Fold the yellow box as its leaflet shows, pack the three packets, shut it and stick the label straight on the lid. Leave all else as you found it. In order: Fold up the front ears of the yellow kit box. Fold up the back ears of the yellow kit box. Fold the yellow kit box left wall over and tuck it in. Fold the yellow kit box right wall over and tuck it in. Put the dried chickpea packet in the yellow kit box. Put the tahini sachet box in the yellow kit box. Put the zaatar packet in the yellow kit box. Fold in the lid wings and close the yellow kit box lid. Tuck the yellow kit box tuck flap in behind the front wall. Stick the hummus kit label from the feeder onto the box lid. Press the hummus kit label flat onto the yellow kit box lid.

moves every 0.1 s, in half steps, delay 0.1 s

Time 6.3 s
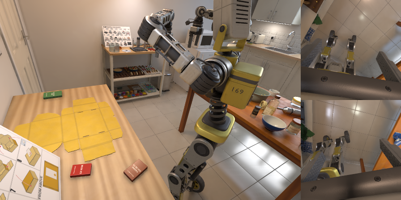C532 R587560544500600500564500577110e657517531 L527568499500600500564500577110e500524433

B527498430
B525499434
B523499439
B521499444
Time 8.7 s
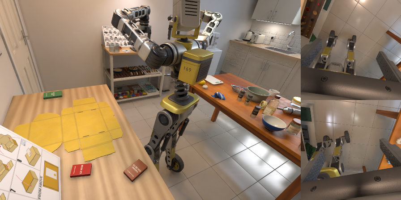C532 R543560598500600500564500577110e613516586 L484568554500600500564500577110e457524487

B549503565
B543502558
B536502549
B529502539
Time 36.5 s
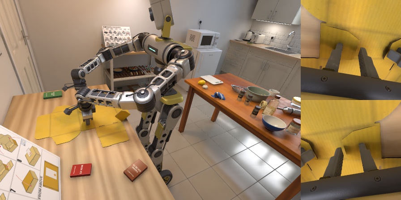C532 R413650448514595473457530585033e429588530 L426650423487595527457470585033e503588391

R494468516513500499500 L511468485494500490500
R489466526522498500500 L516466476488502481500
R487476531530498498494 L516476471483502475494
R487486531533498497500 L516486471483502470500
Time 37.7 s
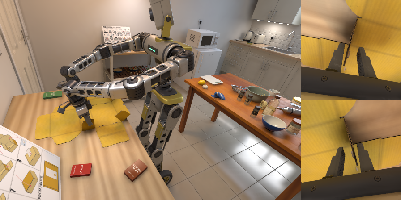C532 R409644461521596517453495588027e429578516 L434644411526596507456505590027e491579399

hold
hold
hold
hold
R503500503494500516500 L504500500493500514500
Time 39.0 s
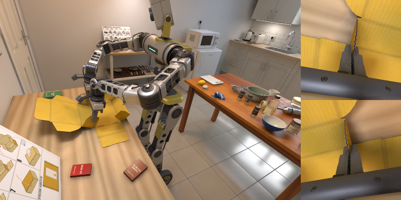C532 R414642463476597494457495590002e425577537 L439642414481597485453505588002e507578383

R513510510486498530500 L515508505484500529500
R515512509487498531500 L516508506484502529500
R515512509487500531500 L516510506484502529500
R512514508488500529500 L513512505484500529500
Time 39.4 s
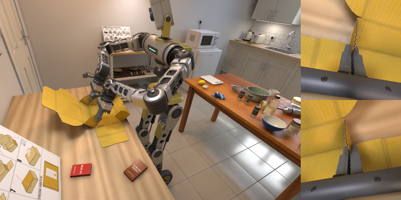C532 R417642464453587482458496591002e426580543 L442642415458587473452504588002e514581380

R512514508489498526500e507518506 L513512505485500526524e513518501
R509512505494498516500e503508503 L510510504491500515500
hold
L498500501
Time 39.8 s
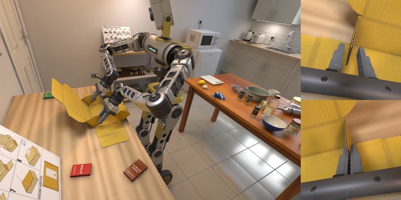C532 R418643465439576475458497591002e427583545 L444644416445576466451504587026e517585379

L498500501502502495500
L499500498510500478500
L498500496520500459500
L498498501524500453500
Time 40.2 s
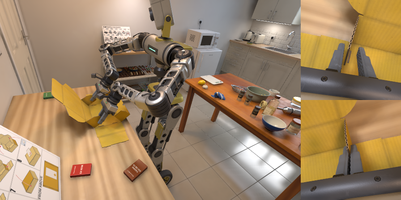C532 R418643465439576475458497591002e427583545 L444644416454584470452505588026e516584379

L501498502525500451500
L501496502525500451500
L500494500526500452500
L503494501526500452500
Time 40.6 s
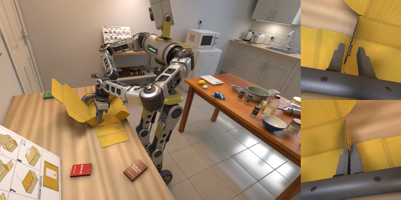C532 R418643465440576475458497591002e427583545 L443643416488599488454506589026e509579382

L501492502524500455474
L502494504516500471500e470492521
L501498502
hold
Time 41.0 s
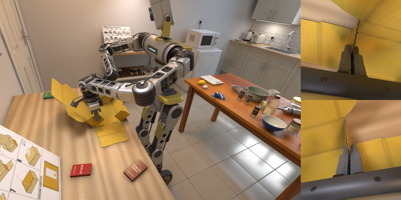C532 R418643465440576475459497591002e427583545 L443641416514599503455504589003e502578387

R503510501502498499528
hold
hold
hold
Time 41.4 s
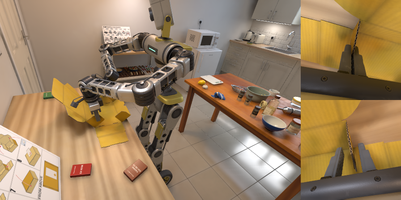C532 R419644466440576475458496591030e427584545 L444642417515599503455504589002e501577387

R503496501
R513482505
R524466511502500499540
R532456515504496500540
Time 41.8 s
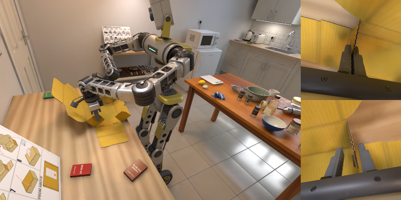C532 R421641466440577476458496591036e427583545 L444642417515599503455504589002e501577387

R533452517508488499540
R529458518517474495540
R525464518529460492500e488452514
R525468518535452490500e488442512
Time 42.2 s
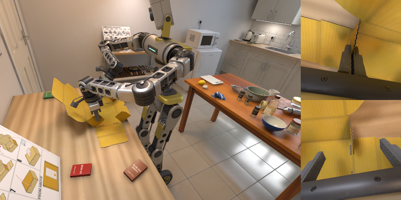C532 R428632470446580475445488583110e425578547 L444642417515599503455504589002e501577387

R524468520535452490500
R523474519531452491500
R522480517529454492500
R521488513526450494500
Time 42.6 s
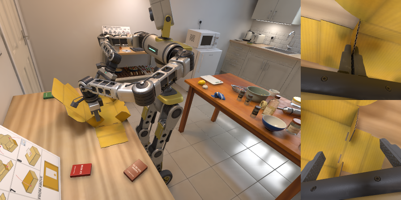C532 R433625474461590479418476552110e424567550 L444642416515599503455504589002e501577387

R517494510524446496500
R515498511523444497500
R516500508523444497500
R517500510523444497500e500476494
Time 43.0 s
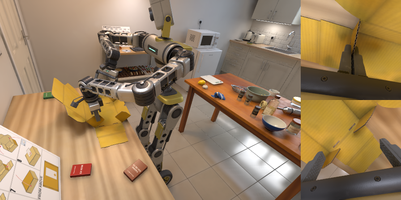C532 R437624477472594482404473510110e423562552 L444642416515599503455504589002e501577387

R519500509523444497500
R518500512523444497500
R517500510521448498500
R509500507513468499500
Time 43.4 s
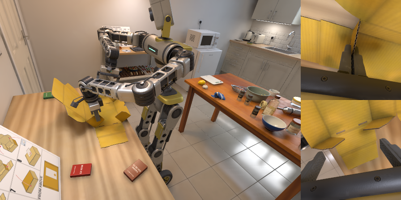C532 R441624479480597488409477465110e423558551 L444642416515599503455504589002e501577387

hold
hold
hold
R508520499500504500500
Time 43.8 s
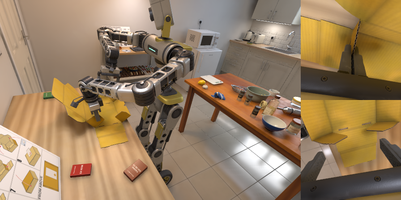C532 R442624480481598490413479456110e423557550 L444642416515599503455504589002e501577387

R514540498502506499500
R512546497502506499500
R505540496500506500500
R490522491501504497500
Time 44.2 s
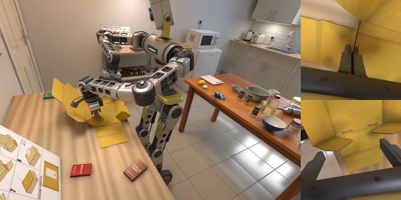C532 R444632479481598492411480459110e423561547 L444642416515599503455504589002e501577387

R472502486502502495500
R460496482
R457500481
R457504481
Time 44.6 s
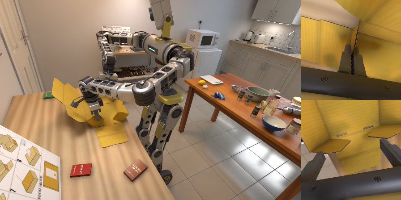C532 R437632476485599494410483460110e423562546 L444642416515599503455504589002e501577387

R458506483498500505500
R461510484496500506500e500494494
R466512486496500506500e500496494 L500502500496502502500
R482512493498500505500e500506496 L504504500492500512500
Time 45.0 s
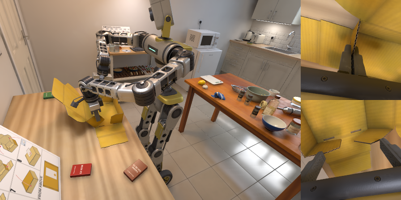C532 R430633473483598492410481460110e423561545 L444642416515599503455504589002e501577387

R498510501500500504488 L510506502488500522500
R506510504 L512508504486502528500
R509512505500500500477 L510508502486502528500
R509512505502500495500 L510510502485502526500
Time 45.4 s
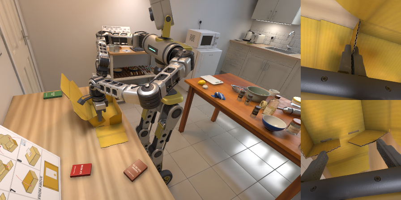C532 R430635473482598492410480460087e423562544 L446643417497600495454503589002e507578383

R509512505503500492490 L510510502485500526500
R509514505506500489500 L510512502485500526500
R509514505508500484486 L510512502485500526500
R509518505508500484500 L508512503485502526500
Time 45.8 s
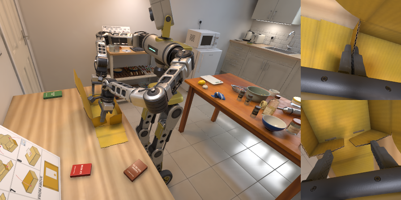C532 R432636473490599496409489460063e423563544 L448645418476596485453502588002e513580379

R506514504508500484500 L508512503486502523528
R506512504 L505508502491500515500
L500502500
hold
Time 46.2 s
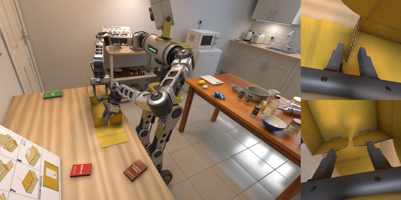C532 R433637474499600500409499460062e423564543 L449647419462590478453501588030e518583378

R503514503501500497493 L500496500
R503520503 L509480505e498484494
R502524504 L517460510
R502524504 L523440514
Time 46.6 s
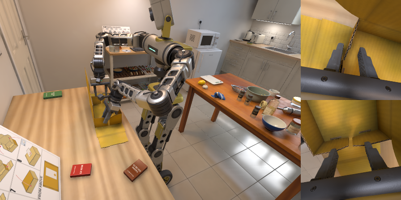C532 R433637474500600499408500460054e423564543 L451643420462590478453502588030e517581378

R502524504502500499500 L529430512501502497500
L534438488505504491500
L539456460508504484500
L542470441512506478500
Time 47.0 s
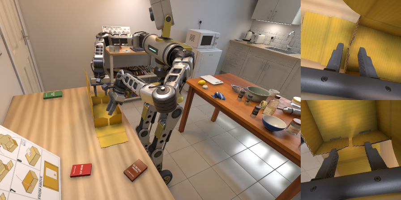C532 R433637474499600499409499460053e423564543 L458630419465592481455502589030e521575374

L542478430514506477500
L537488422514506477500
L529500420512504478470e554478488
L528516421510502478500e541486494
